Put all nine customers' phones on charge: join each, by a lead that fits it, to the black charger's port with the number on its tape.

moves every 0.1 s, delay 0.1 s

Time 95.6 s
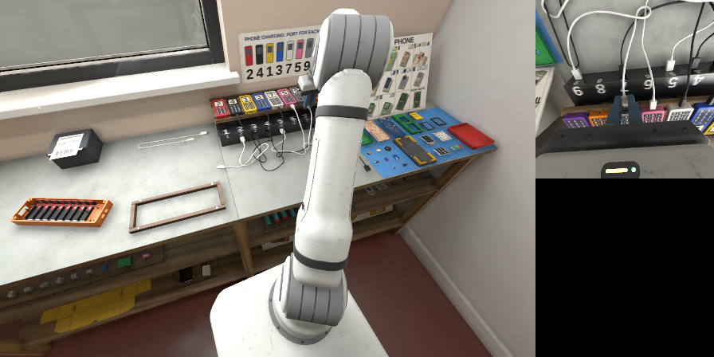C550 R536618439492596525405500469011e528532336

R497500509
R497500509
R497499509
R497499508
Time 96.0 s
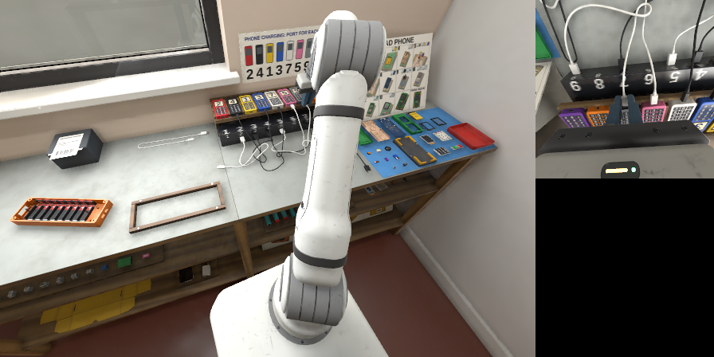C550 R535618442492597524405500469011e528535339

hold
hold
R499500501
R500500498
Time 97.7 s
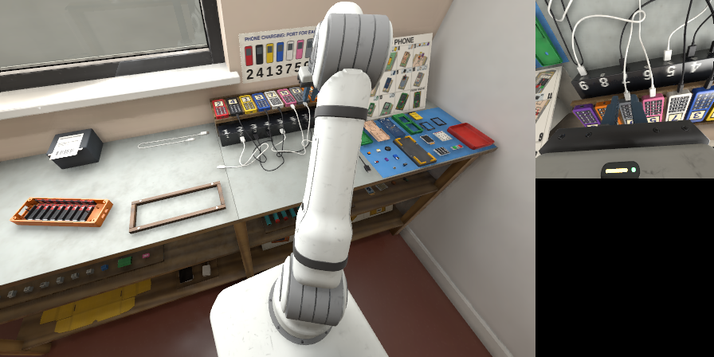C550 R537611439495596526402500482021e528532335

R523503477500539500500
R523502476500539500500
R523502476500539500500
R523503475500539500500
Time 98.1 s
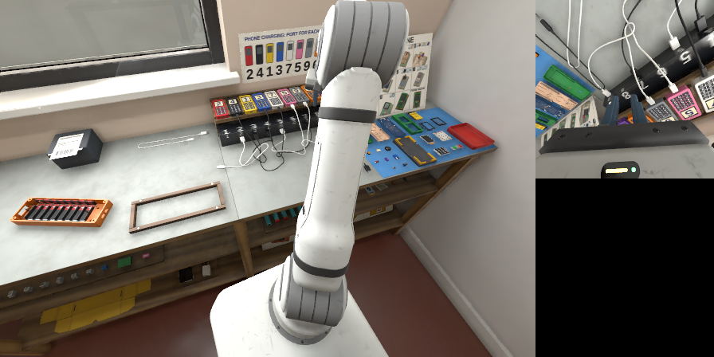C550 R546612430509596525406500535021e528527328

R523503475500540500500
R522503475500540500500
R522503475500539500500
R522503474500539500500
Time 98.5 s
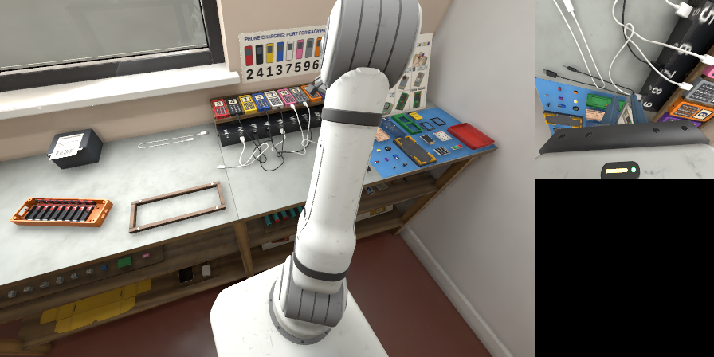C550 R556613420521596516440500580021e528525323

R522503474500539500500
R521503474500540500500
R520503474500540500500
R520503475500539500500
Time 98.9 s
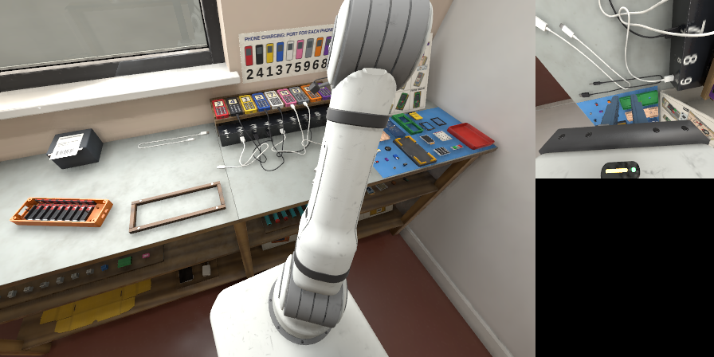C550 R565615409526597503491499600021e530524322

R520503475500539500500
R520503475500539500503
R519503474500539500500
R519503474500539500500
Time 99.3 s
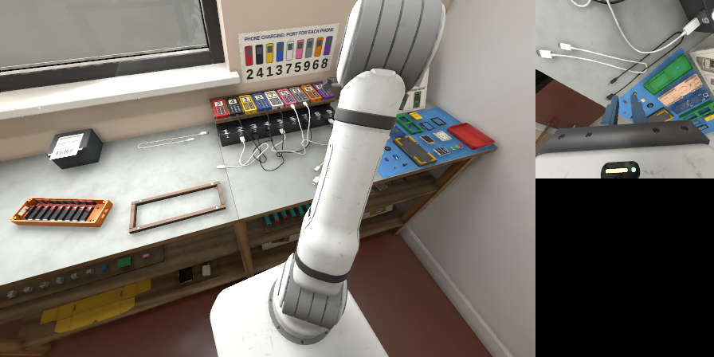C550 R573616399523597489545499589021e533525322

R519503475500539500500
R518503475500539500500
R517503476500539500500
R516512478500536500500
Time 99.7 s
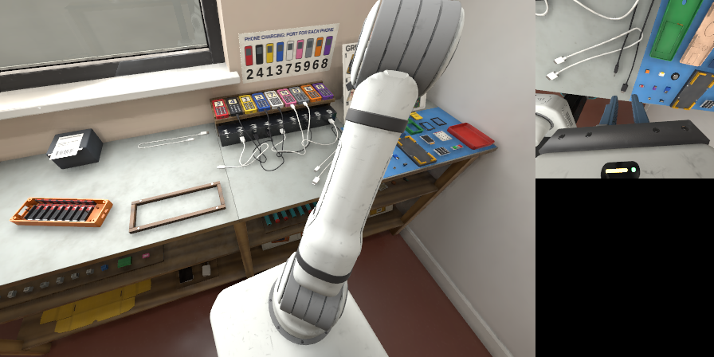C550 R580617388514597478586500551024e538525321

R514528482500530501500
R510537488500520500500
R505535494500509500500
R501524498500502500500
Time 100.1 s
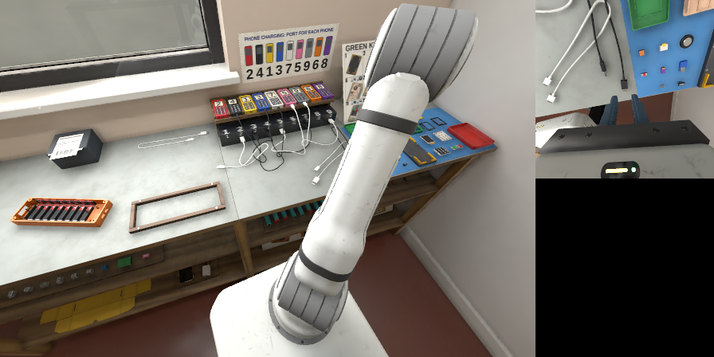C550 R585629382504597475599500516024e544527323

R500512500
hold
hold
hold
hold
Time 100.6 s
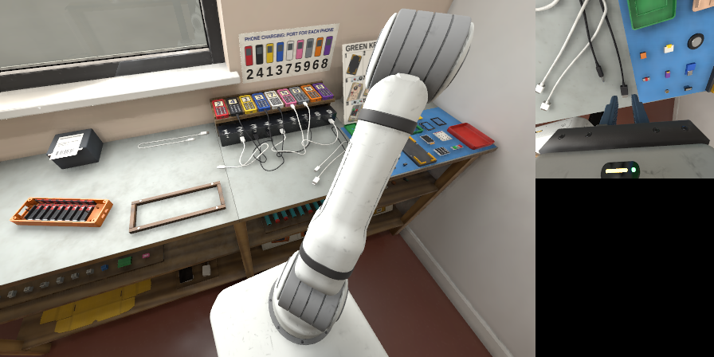C550 R586633382504597475599500516024e545529325

R500509499
R500519498500499500500
R500523498
R499519499
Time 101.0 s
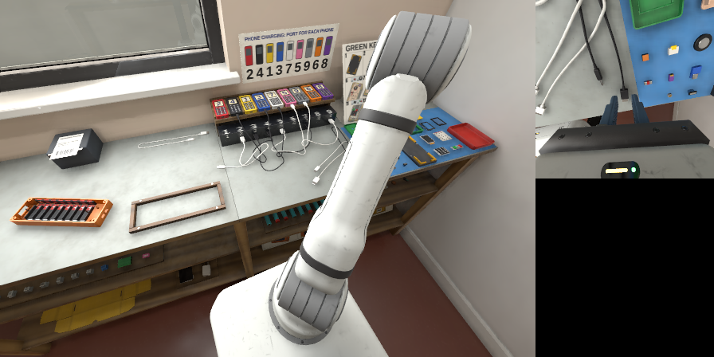C550 R586638381504597474599500517024e546530326

R500513500
R500509500
hold
hold
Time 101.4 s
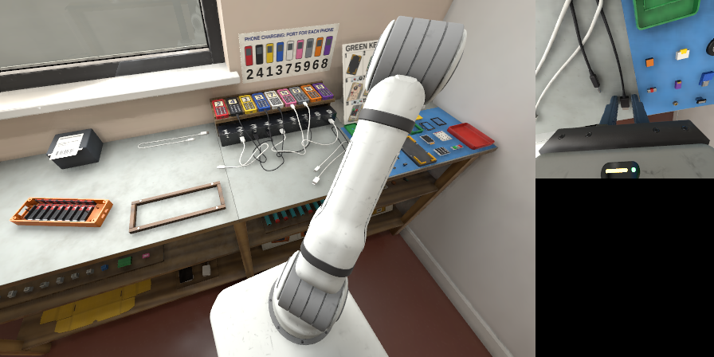C550 R586643381504597475599500517024e547532328

hold
R500502500500500500476
hold
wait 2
R501502500500500499500
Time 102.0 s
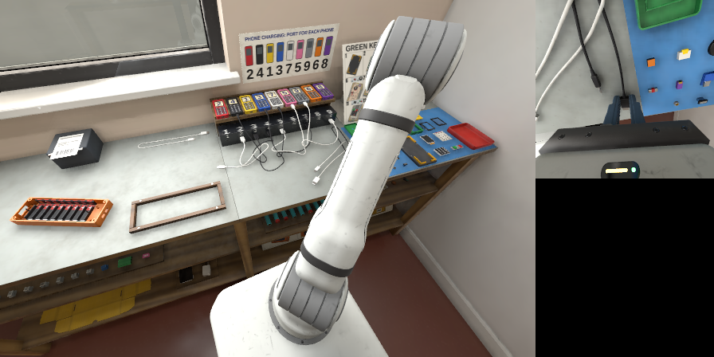C550 R585643381504597475599501517015e547532329

hold
hold
hold
R495489501500493500500
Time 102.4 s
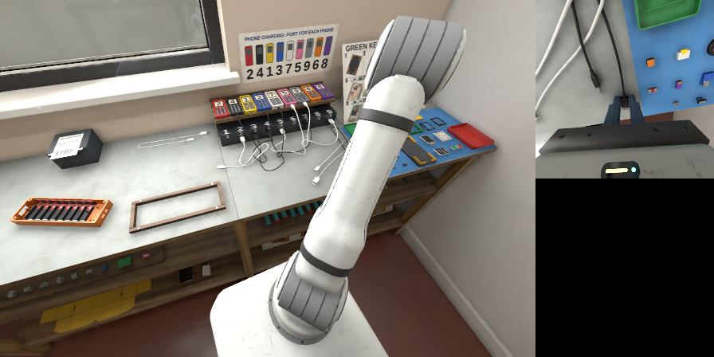C550 R585643381504597475599500517015e547532329

R489477502500485500500
R483467503500476500500
R481468504500471500500
R480474504499466500500
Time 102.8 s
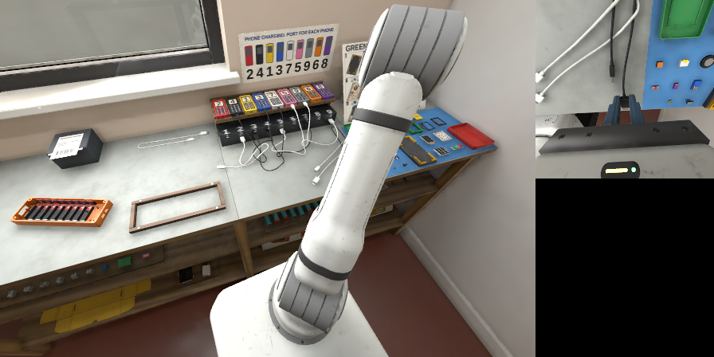C550 R581633382510597477591500540015e542528324

R480481504499463500500
R480485504500462500500
R480486504500462500500
R479486504500462500500
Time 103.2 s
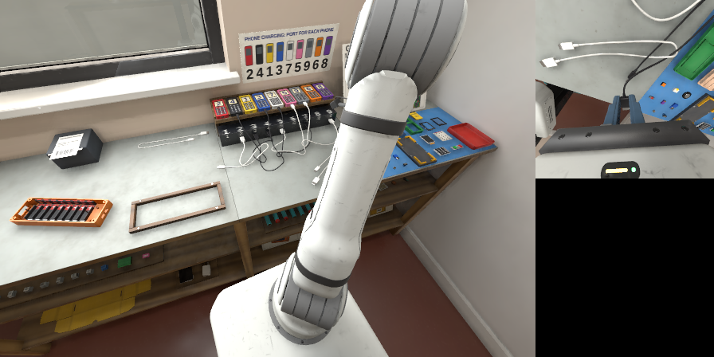C550 R572626384521597485559500581015e534523317

R479486504500462500500
R479486504500462501500
R479486505500461500500
R479487507500461500500
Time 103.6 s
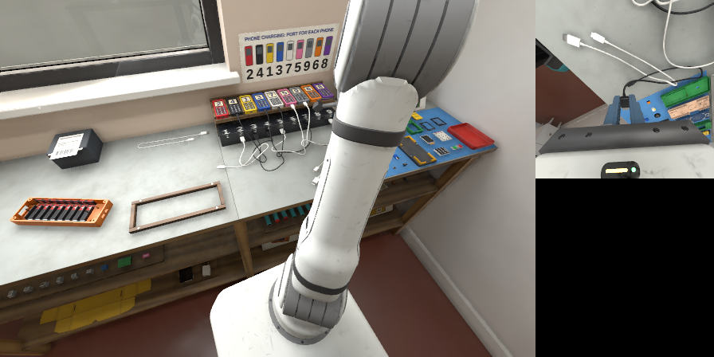C550 R564620385526597498508500600015e528518308

R478488508499461500500
R478491510499462500500
R477493512500462500500
R477494513500462501500
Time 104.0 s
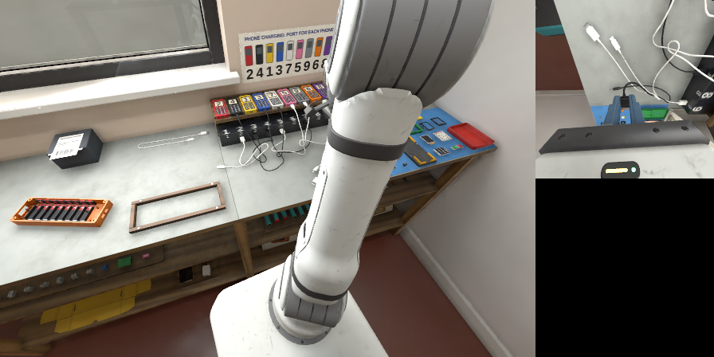C550 R555616389523597511455500589015e525516301

R476494513500461501500
R476494513500461500500
R476494513500461500500
R474495516500461500500
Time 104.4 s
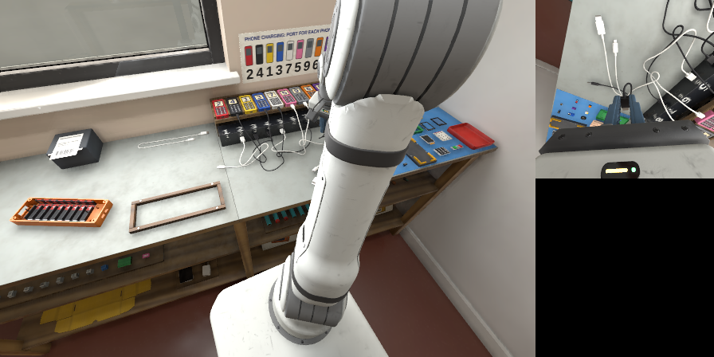C550 R545613394514597522415500552015e524515298

R472497520500461500500
R468500525500463500500
R467503530500465500500
R468509531500469500500
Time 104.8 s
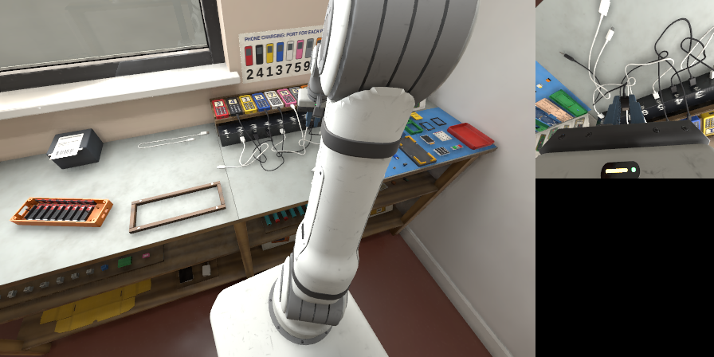C550 R533612403500597526400500501015e523516302

R473513528500475500500
R482519520500485501500
R490525514500493501500
R496528508501497500500
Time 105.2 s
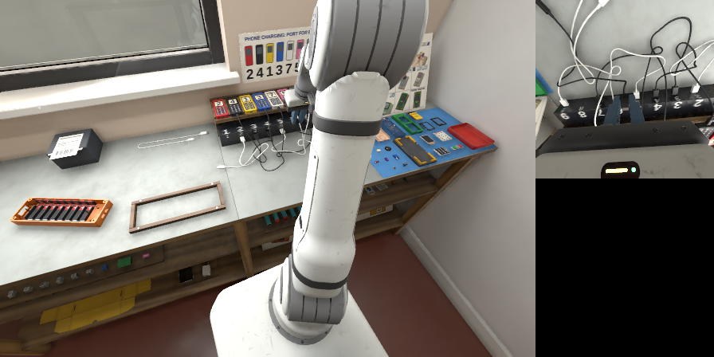C550 R523619413492597524404500471015e522520314

R498528506
R500526506500500500500
R502524508
R506519511
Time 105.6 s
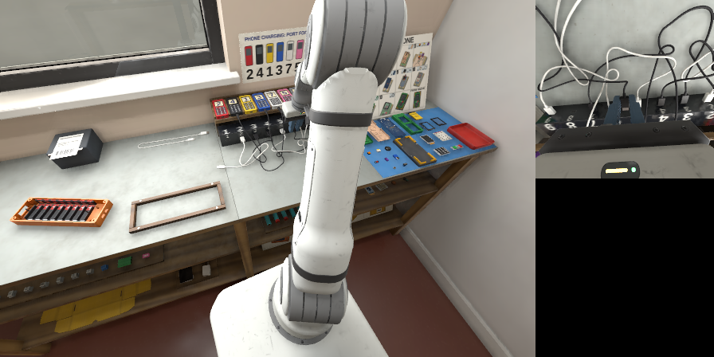C550 R522630416492597524405500470015e522523321

R509513512
R510510512
R509509510
R506505507
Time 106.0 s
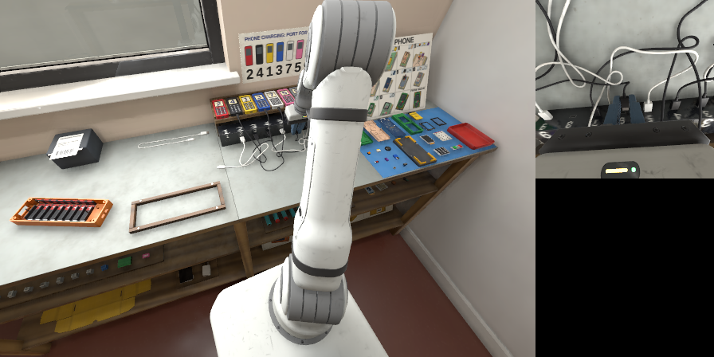C550 R526636421492597524405500470015e524527328

hold
hold
hold
hold
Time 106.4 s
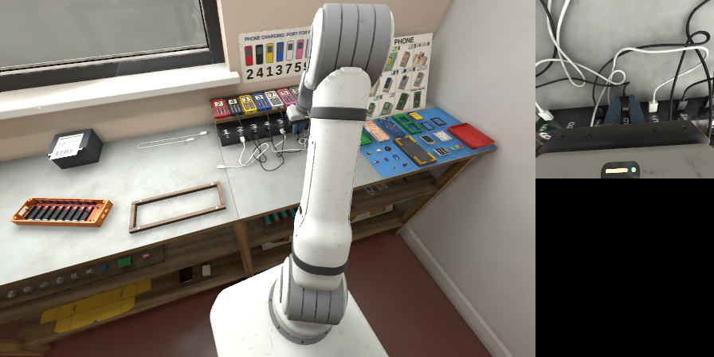C550 R527637422492597524405500470015e525528330

hold
R499500504
R498500508
R497500511
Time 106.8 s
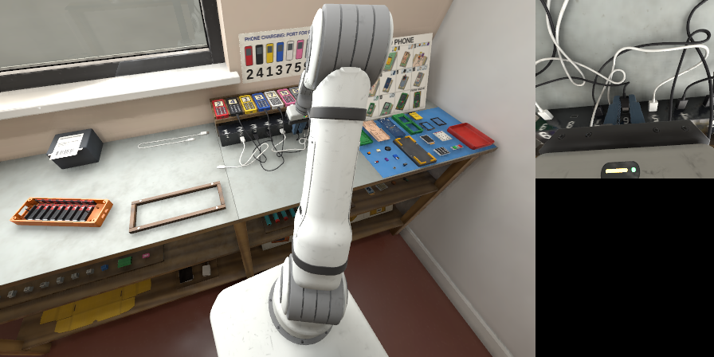C550 R526637423492597524405500470015e524528330

R497499511
R497499511
R496499511
R496499510
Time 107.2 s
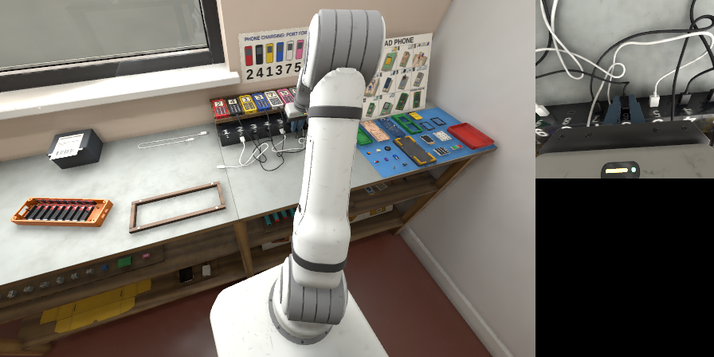C550 R525637427492597523405500470015e524530333

hold
hold
R499500502
R500500498
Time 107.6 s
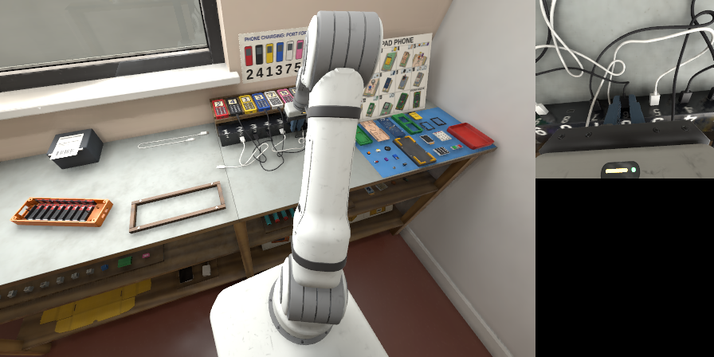C550 R525637427493597523405500470015e524531334

R501500498
hold
R501500498
hold
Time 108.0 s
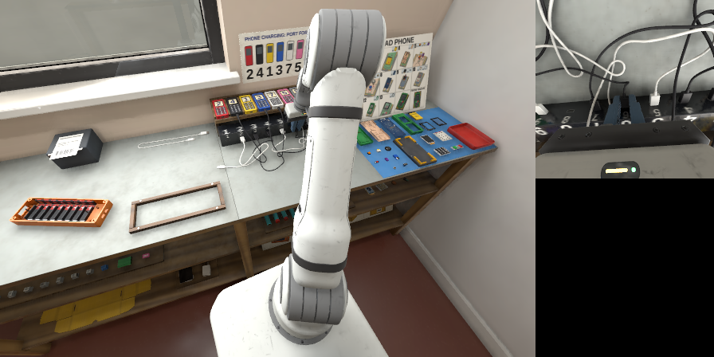C550 R525637427492597525405500470015e524530333

hold
hold
hold
hold
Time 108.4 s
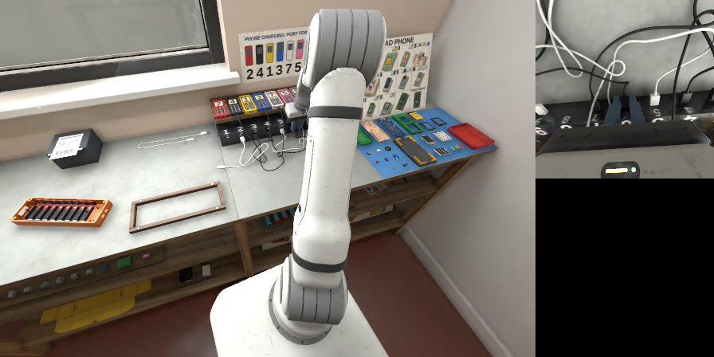C550 R525637427492597525405500470015e524530333

hold
hold
hold
hold
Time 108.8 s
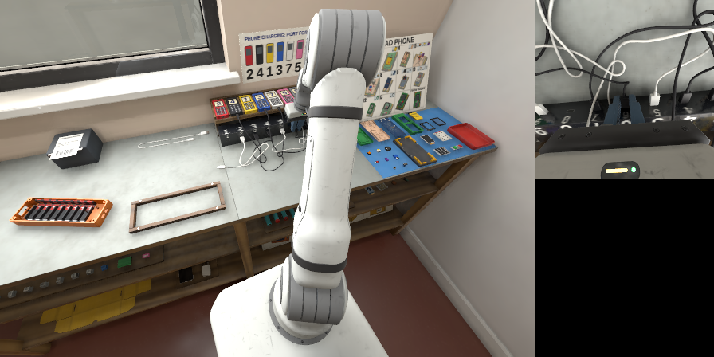C550 R525637427492597525405500470015e524530333

hold
hold
hold
hold
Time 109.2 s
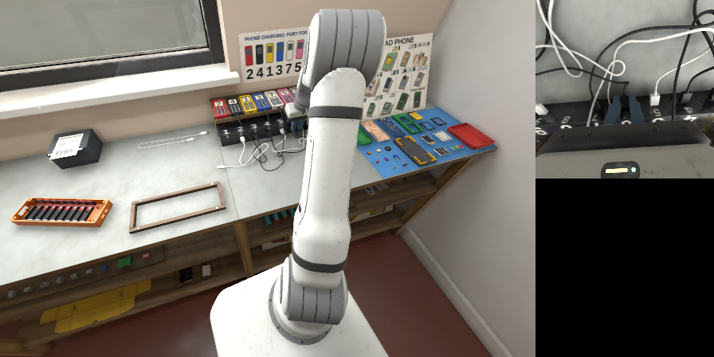C550 R525637427492597525405500470015e524530333

hold
R501500498500500500515
R501500498500500500510
hold
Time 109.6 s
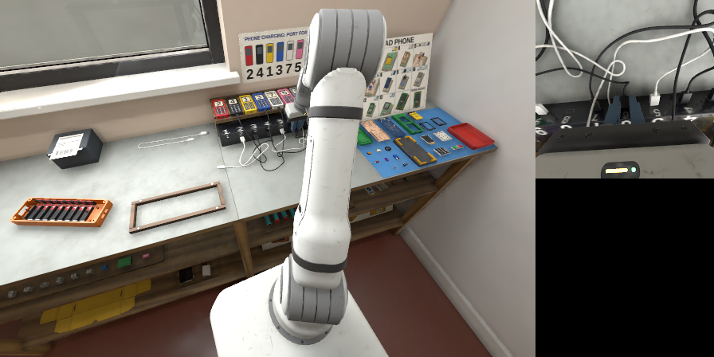C550 R525637427492596525405500470019e524530333

hold
R500495499
R500483498
R500471498
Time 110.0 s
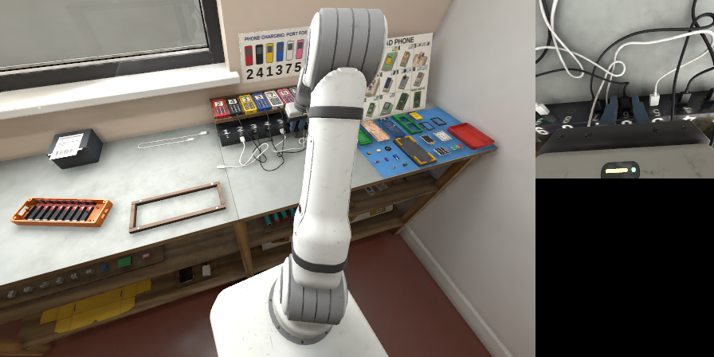C550 R526636426492597525405500470025e524530332

R501464498
R501461498
R501460498
R501463493499496500500
